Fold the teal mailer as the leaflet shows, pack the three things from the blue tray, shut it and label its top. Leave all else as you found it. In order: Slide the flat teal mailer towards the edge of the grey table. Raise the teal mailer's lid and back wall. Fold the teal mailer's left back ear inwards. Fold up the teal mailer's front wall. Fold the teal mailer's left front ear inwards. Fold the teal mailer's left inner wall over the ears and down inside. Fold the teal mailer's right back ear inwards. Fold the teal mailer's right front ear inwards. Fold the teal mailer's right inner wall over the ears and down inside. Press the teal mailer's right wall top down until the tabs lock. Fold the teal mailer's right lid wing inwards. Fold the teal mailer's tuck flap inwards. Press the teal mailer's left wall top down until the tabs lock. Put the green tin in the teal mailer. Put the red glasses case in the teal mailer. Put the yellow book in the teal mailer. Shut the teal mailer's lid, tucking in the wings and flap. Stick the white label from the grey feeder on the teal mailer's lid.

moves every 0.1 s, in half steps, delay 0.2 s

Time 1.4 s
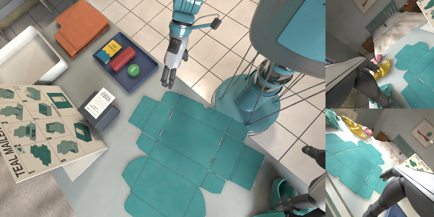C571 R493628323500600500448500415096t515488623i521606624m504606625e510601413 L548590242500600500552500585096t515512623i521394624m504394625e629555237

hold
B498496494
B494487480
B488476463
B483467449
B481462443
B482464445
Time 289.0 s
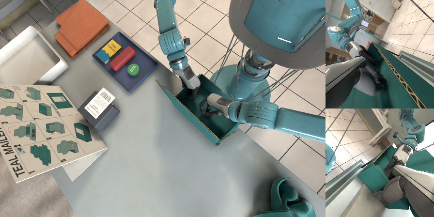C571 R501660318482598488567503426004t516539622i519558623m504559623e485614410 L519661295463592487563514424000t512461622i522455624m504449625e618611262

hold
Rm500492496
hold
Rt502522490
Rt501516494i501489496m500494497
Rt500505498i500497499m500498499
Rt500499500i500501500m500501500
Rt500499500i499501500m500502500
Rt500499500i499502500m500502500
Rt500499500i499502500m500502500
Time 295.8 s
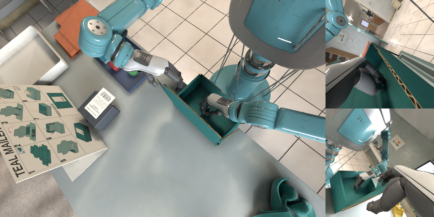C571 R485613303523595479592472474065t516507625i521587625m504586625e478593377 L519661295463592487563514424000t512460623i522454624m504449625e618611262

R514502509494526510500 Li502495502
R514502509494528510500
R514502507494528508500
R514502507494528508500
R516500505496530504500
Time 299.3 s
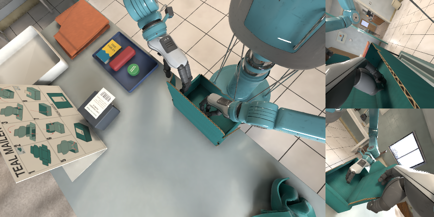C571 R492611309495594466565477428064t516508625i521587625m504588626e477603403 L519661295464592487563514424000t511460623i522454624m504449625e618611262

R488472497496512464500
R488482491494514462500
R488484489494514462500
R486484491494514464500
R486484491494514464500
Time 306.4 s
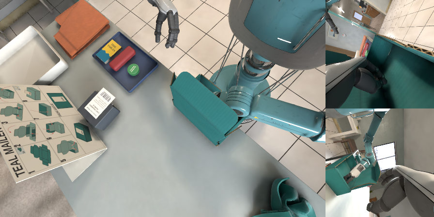C571 R483609342478572434556454431065t515506625i521587625m504587625e501610451 L503660299468591474567502426000t513452620i524457622m504448625e600612268

R458516552521530487500 L440500499t500505501
R458518550521530487500 L440500501
R458520546523532487500 L440500501498498500500m501500500
R458524534523532487500 L440502501m501501500
R459528518521530487500 L440502501500498502500
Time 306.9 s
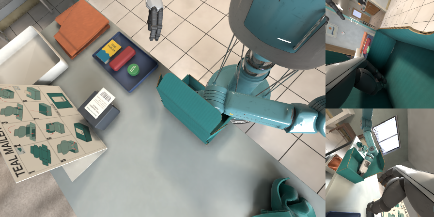C571 R472614357472586457529465411065t515506625i521587625m504587625e505604459 L487660299469591473568501426000t511456621i522454624m503448625e586609275

R462538494521530487500 L440504501e442466536
R463542476523530487500 L440502499e436452537
R463546468521530489500 L440502497e434450553
R463546466521532489500 L446500498500498500500e437456571
R464548464521532487500 L466500499e460472554
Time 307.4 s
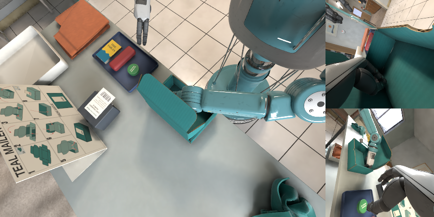C571 R461623360475595483499482402065t515507625i521587625m504587625e496596457 L471661300469591472569501427000t511457621i522454624m504448625e570601285

R466544462519528489500 L490498498t500503501i502495502
R481530471512518493500 L516490499
R495510488 L538478502
L550474504t500496498i499502499m500503498
L550456508t502484493i498511495m501507497
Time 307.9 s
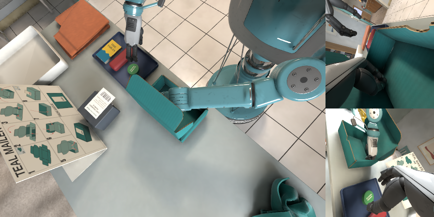C571 R453634353483598504473500404065t515507625i521587625m504587625e485600442 L465660300469591472569501428000t512459621i524451625m504448625e563596292

L546426510t503473486i497518490m501510494
L546404510t503479489i497513493m501509495
L550398508t502489495i499505498m500506497
L564414497t502497498i503499501m500504498
L585444480t502505501i504495503m499502499
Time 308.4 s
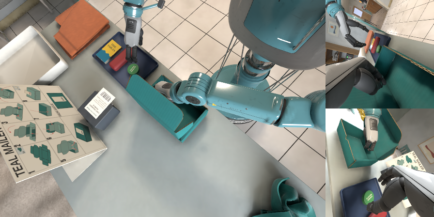C571 R453634353483598505473500404065t515507625i521587625m504587625e485600442 L477644301468590471569501428000t510453619i519457622m504448625e574592272

L600466466t500507502i502493503m500501500
L606478461
L604484453504496496500
L599488442510492494500t500496498i499504498m500503498
L587490430516486493500t503482493i497512494m500507496
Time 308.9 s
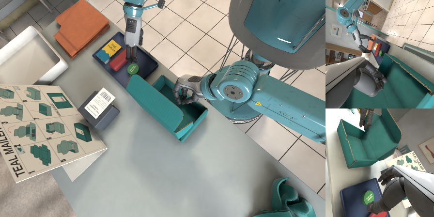C571 R453634353483598505473500404065t515507625i521587625m504587625e485600442 L499630296468590471569502428000t511458620i524451625m504448626e593587256

L576492417522482491500t504473486i497518490m501510494
L568494409528478489500t503479490i497511494m501508496
L562496405530476489500t502489495i499503499m501507497
L546494400528478489500t502497498i502498501m500505498
L523490391528480489500t502505501i503494503m500502499
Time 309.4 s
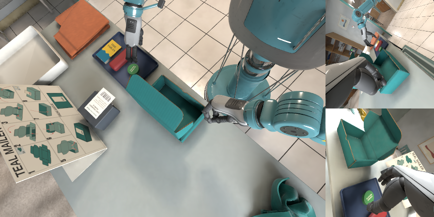C571 R453634353483598505473500404065t515507625i521587625m504587625e485600442 L522628277477596483579508439000t510452619i519459621m504447625e619585248

L493488388526486489500t500507502i502493503m501501500
L469486389523492489500m501501500
L458484398520496491500i501496502
L460484410516496493500
L465488420514496493500t501489496i499508497m500505498
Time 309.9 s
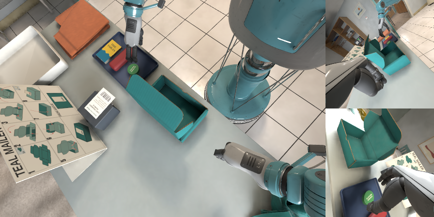C571 R453634353483598505473500404065t515507625i521587625m504587625e485600442 L525625250488599505588513454000t511457620i523452625m504447626e621583247

L478492449t504477490i497516492m501509495
L493498480502498498500t504475488i497516491m501509494
Lt503486494i499507496m501507496
Lt503494498i503501500m500505498
Lt502503501i502495503m500503499
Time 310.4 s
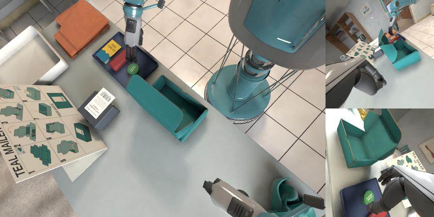C571 R453634353483598505473500404065t515507625i521587625m504587625e485600442 L518622235492598516589514457000t510453619i519458622m504447626e603580250

Lt500507502i500491504m500501500
Li500494502
R502500500 L500500500
Lt501502501m500501499
Lt502491497i499506498m500505498
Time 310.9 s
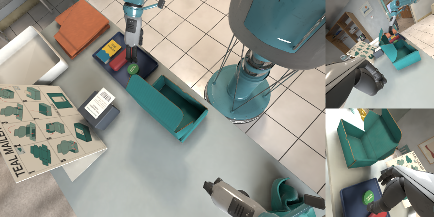C571 R453634353483598505473500404065t515507625i521587625m504587625e485600442 L519622234492599515589514457000t511457620i523452625m504447626e603580250

Lt504479490i497514493m501508495
Lt504475487i497517491m501510494
Lt503485493i499511494m501507496
Lt503493497i503503499m500504498 B500497501
Lt503501501i504497502m501501500 B501486507
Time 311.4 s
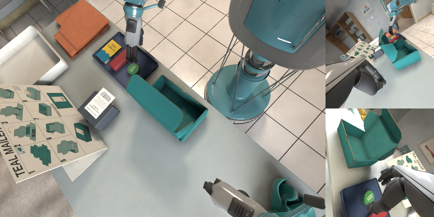C571 R453634353483598505473500404065t515507625i521587625m504587625e485600442 L519622234492599515589514457000t509454619i519456623m503448625e603580250

R500500502 Lt502505501i505495502m501500500 B501471515
Lm501500500 B502457521
Lm500501500 B503448525
B503445528
Lt501502501 B503448527
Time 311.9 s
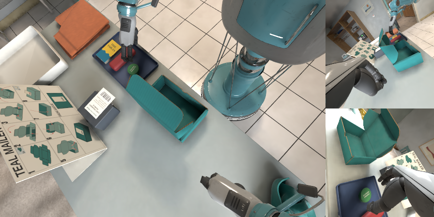C571 R446634355483598504477500403065t515507625i521587625m504587625e474600445 L516622239491599515591514461000t510457620i522455624m504447626e600580258

Lm500501499 B502455523
Li501495502 B501467517
Lt501501501 B501482509
hold
Lt501495499i499502499m500503499
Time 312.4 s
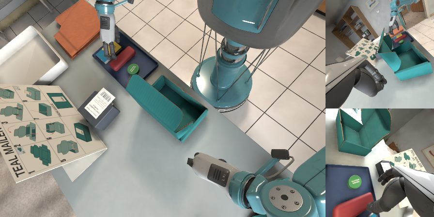C571 R428634359483598502486500401065t515507625i521587625m504587625e449600451 L509622250490599514594513469000t510458620i522455624m504448626e591580276

Lt502483493i498511495m501507497
Lt503473486i497518490m501511494
Lt502481491i497512494m501508496
Lt502491496i499502499m500506497
Lt502499499i502497502m501504498
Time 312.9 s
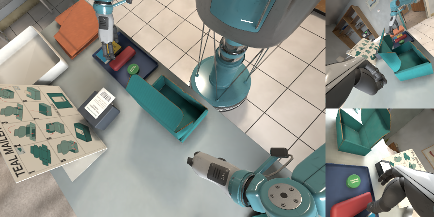C571 R428634359483598502486500401065t515507625i521587625m504587625e448600451 L509622250490599514594514470000t511453619i522458622m504448626e590580277

Lt501506501i503493503m500501499
hold
Lm500501500
R504504496t500497500i500503500m500503500 Lt500503501
R523528481t500496500i500504500m500505500 Lt500502501
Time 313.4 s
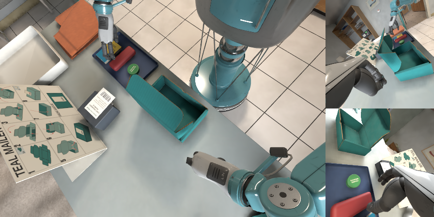C571 R428634359483598502486500401065t515507625i521587625m504587625e448600451 L509622250490599514594514470000t510456619i522455624m503447626e590580277

R544556466 Lt500508502i500497501m500502500
R554568456 Lt500507502
R552566458 Lt501505502
R533542473 Lt501502501
Lt502501501i499500500
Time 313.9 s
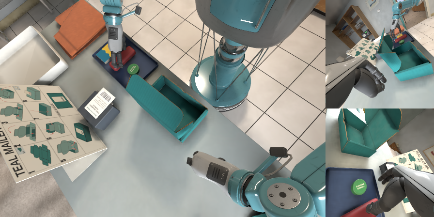C571 R435643353483598503486500401073t515503625i521591625m504591625e451608446 L509622250490599514594514470000t510463622i522450626m503449626e590580277

R502500500500498500500 Lt502500501
Lt502499501
Lt502498501
L513506515494506496500t501503501i500490500m501489500
L534516544484516491500t501509500i500484501m501487500
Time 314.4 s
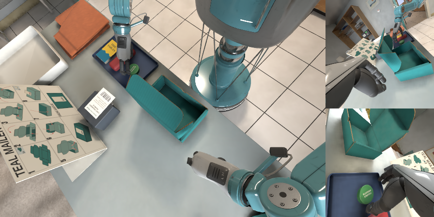C571 R439649349483598502487500401073t515503625i521591625m504591625e453612443 L509622250490599514594514470001t513465623i521449626m503449626e590580277

L551522564477522487500t501512500i500483500m501485499
L557524573475524485500m500489499
L551524570477524485500t501504500
L539526570479522485500m500497500e540494500
L517524565481520487500e514492499
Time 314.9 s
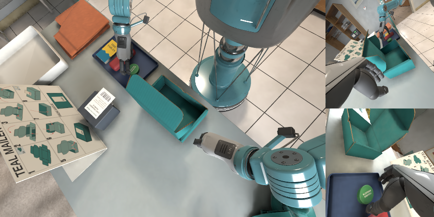C571 R440649349483598502487500401073t515503625i521591625m504591625e453612443 L518626261499600499590500456027t514475624i521432626m504433625e603581276

L493524562482518489500
L472524555486516491500
L456522546490512494500
L448520540490508494500
L446520540492508496500
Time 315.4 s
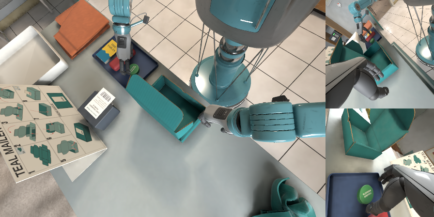C571 R439649349483598502487500401073t515503625i521591625m504591625e453612443 L521633277508598481580482443030t515476624i521431626m504431625e605581276

L448522536492508496500
L455524530494506496500
L461526518494504498500
L470530507
L482524499
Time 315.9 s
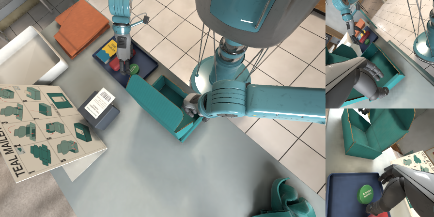C571 R439649349483598502487500401073t515503625i521591625m504591625e453612443 L508639286512596473575474439030t515476624i521431626m504431625e590584278

L492512500500502500500
L500504500
hold
hold
L500506498
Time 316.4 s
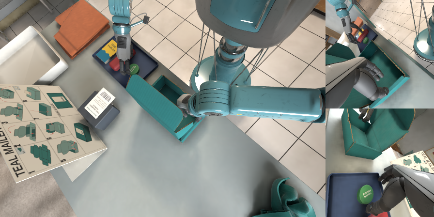C571 R439649349483598502487500401073t515503625i521591625m504591625e453612443 L504643287512595471574473438030t515476624i521431626m504431625e585586280

L502512498
L502518500
L500518500
L500518500
L500522500
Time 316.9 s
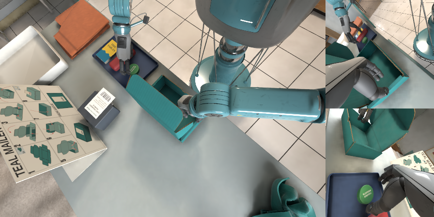C571 R439649349483598502487500401073t515503625i521591625m504591625e453612443 L504645287512595472574473438030t515476624i521431626m504431625e585587280

L500528498t501498501
L502534498t501497501
Lt501495501
Lt502493500
R498502496 L506532494504500500500t502491500
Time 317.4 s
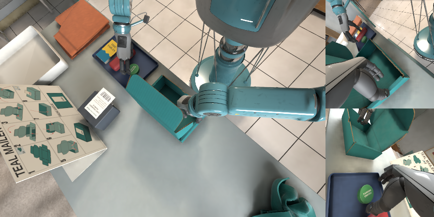C571 R440648350483598502487500401073t515503625i521591625m504591625e453612443 L503647287511595470574472439035t514481624i521431626m504431625e584588281

Lt503490500
Lt503489500
L510514494t503497500i500492499m500492500e512500497
L514482495508500500500t504504500i500487499m500487500
L529456487510498504500t504510501i500486500m500486500
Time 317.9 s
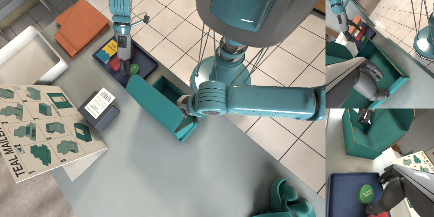C571 R440649350483598502487500401073t515503625i521591625m504591625e453612443 L503647287512594469574471439035t514480625i521430626m504430625e584588281

L549438474512496507500t502512500
L572444457514492507500t499508500
L589458440514488507500t498504499
L587468426518484509500
L570466417521480513500
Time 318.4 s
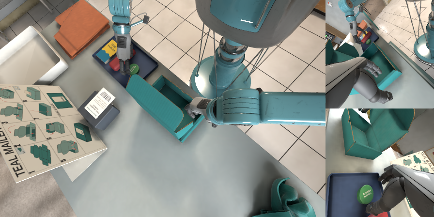C571 R439649349483598502487500401073t515503625i521591625m504591625e453612443 L516636281510597479577479440060t517491625i521415626m504415625e596583277

L528466415527472515500e534490501
L478468419531466517500e482496497
L443470421533464519500e444502496
L433472423533462519500
L447478440525470515500
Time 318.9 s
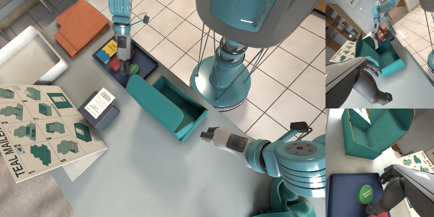C571 R439649349483598502487500401073t515503625i521591625m504591625e453612443 L523627260498600503591503458061t515492624i521415626m504415625e609581276

L473490471512484509500
L492498492502496502500
L500502500
hold
R500504500
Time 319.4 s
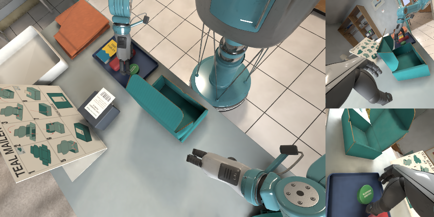C571 R439649349483598502487500401073t515503625i521591625m504591625e453612443 L514623251488598517596516476061t515492624i521415626m504415625e598582277

R500524502
R500544504
R500546504
R500536502
R500532500
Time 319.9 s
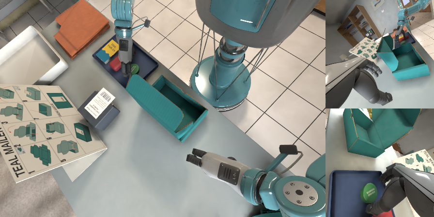C571 R439654350483598503487500401073t515503625i521591625m504591625e454613444 L513623251488598517596516475061t515492624i521415626m504415625e598582277

R502528498
R500518500
hold
hold
hold
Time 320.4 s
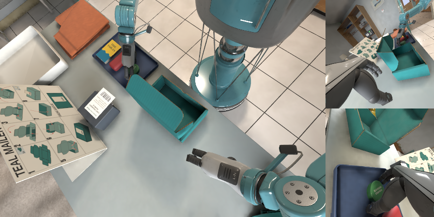C571 R439661350483598502487500401073t515503625i521591625m504591625e457616444 L513623251488598517596516475061t515492624i521415626m504415625e598582277

Rt500504500i500494500m500495500
hold
Rt500504500i500494500m500495500
Rt500504500i500494500m500495500
Rt500504500i500494500m500495500
Rt500504500i500495500m500495500
Rt500504500i500495500m500495500
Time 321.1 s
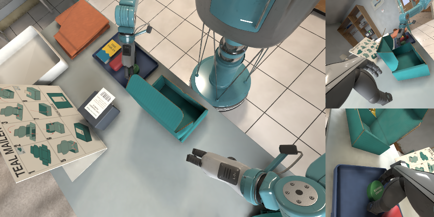C571 R439661350483598502487500401062t515507625i521584625m504585626e457616444 L513623251488598517596516475061t515492624i521415626m504415625e598582277

Rt500504500i500495500m500495500
Rt500499500i500500501m500495500
Ri500501500m500495500
R500502500m500494500
Rt500501500i500499500m500499500
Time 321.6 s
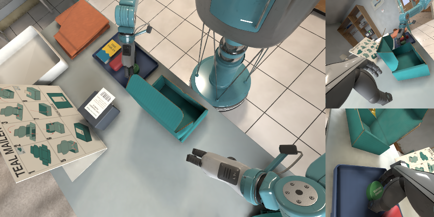C571 R439661350483598502487500401052t515511625i521578626m504577626e457616444 L513623251488598517596516475061t515492624i521415626m504415625e598582277

Rt500511499i500493499m500498499
Rt501522497i500486498m500495498
Rt502528495i499482497m501491497
hold
Rt502527495i499481496m501489497
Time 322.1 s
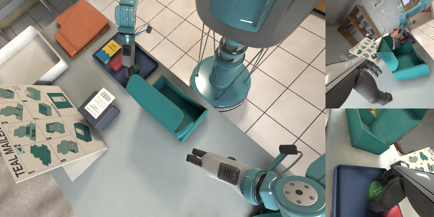C571 R439661350483598502487500401049t515512624i521577625m504575625e457616444 L513623251488598517596516475061t515492624i521415626m504415625e598582277

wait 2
R500478500
R500450500
R500422498
R510410498
R546420490498500502500
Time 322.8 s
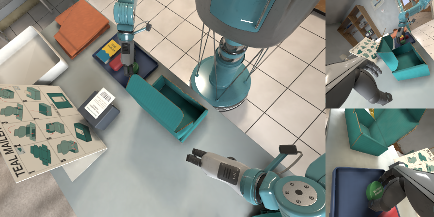C571 R439656350483598502487500401048t515512624i521576625m504574625e455614444 L513623251488598517596516475061t515492624i521415626m504415625e598582277

R583440482496498504500
R607464469494496506500
R614480459494496506500
R611490445494496504500
R601496432496496504500
